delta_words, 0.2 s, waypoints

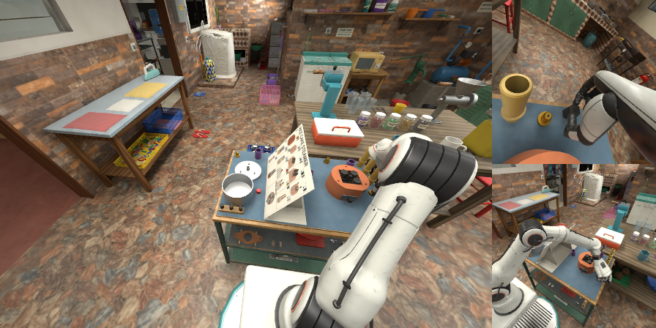R 665 675 435, 0 100 1, 84 0 -54, 12, tips 25 42 155, 26 88 156, 9 62 92, -14 58 82, -30 58 74. Base. Camera 730, 0 71 71, 100 0 0

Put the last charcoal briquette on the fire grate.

R left 5 up 26 away 1 ccw 6 close 12t502515494i502485493m500502498r499501499l500501498 B500500500
